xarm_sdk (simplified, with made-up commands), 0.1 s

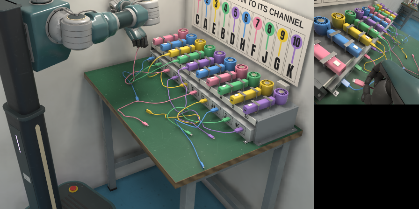R 579 24 114, 28 7 -96, -16 -98 -12, 0, tips 17 40 107, 19 54 109, 6 45 62, -10 43 56, -22 42 51. Base. Camera -665 -1125 892, 64 54 -55, 65 -76 0
arm.set_servo_cartesian([579.0, 23.7, 113.9, -172.8, -15.1, -11.4])
arm.set_gripper_position(0)
arm.move_thumb(17.0, 39.8, 106.7)
arm.move_index(18.6, 53.6, 109.3)
arm.move_middle(6.4, 45.4, 62.3)
arm.move_ring(-10.2, 43.0, 55.5)
arm.move_little(-21.8, 41.9, 50.6)
base.move(0.0, 0.0, 0.0)

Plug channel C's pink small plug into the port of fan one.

arm.set_servo_cartesian([592.6, 20.1, 112.3, -169.7, -16.5, -14.8])
arm.set_gripper_position(1)
arm.move_thumb(19.0, 50.8, 100.7)
arm.move_index(21.6, 42.6, 102.3)
arm.move_middle(6.3, 45.4, 62.5)
arm.move_ring(-10.7, 43.5, 55.4)
arm.move_little(-21.3, 41.9, 50.9)
base.move(0.1, 0.1, 0.0)
